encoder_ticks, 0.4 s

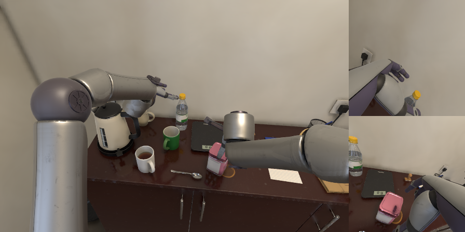R joints -31 41 109 -86 38 122, 581 17 191, 7 16 -98, 94 -33 2, 60, tips 17 -5 136, 28 107 139, 5 36 98, -11 31 88. L joints 2 32 88 41 -15 15, 721 307 284, 73 -51 -46, -57 -82 0, 80, tips 17 -3 137, 27 -100 138, 6 -100 138, -16 -100 134. Camera 50 30 726, 73 28 -62, 35 -94 0
1691,2511,3285,1074,2476,3437,60,17,-5,136,28,107,139,5,36,98,-11,31,88,2074,2415,3045,2514,1878,2214,80,17,-3,137,27,-100,138,6,-100,138,-16,-100,134

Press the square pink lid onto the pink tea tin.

1683,2490,3303,1094,2481,3424,59,16,-5,136,28,107,138,5,36,98,-11,31,88,2074,2415,3045,2515,1878,2213,81,17,-2,137,27,-100,138,5,-100,138,-16,-100,134
